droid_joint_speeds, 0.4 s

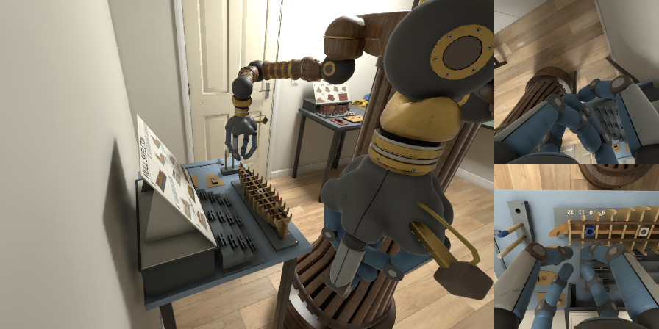R joints 74 82 -98 137 79 -89 18, 466 -302 183, 0 2 -100, 70 71 1, 24, tips 0 -22 179, 22 0 179, 0 22 179, -22 0 179. L joints 73 94 -79 114 98 -99 -117, 581 411 357, -1 0 -100, 94 35 -1, 4, tips 0 16 166, -25 0 113, -1 -7 177, 15 0 151. Torso joints 382. Base. Camera 812 545 645, -36 -80 -49, -92 39 4

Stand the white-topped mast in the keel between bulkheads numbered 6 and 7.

[0.42, 0.08, 0.01, -0.23, 0.08, 0.09, -0.64, 0.88, 0.000, 0.000, 0.000, 0.000, 0.000, 0.000, 0.000, 0.000, 0.000, 0.000, 0.000, 0.000, 0.00, 0.00, 0.00, 0.00, 0.00, 0.00, 0.00, 0.97, 0.000, 0.004, 0.007, 0.000, 0.000, 0.000, 0.000, 0.000, 0.000, 0.000, 0.000, 0.000, 0.000, 0.000, 0.000, 0.000]
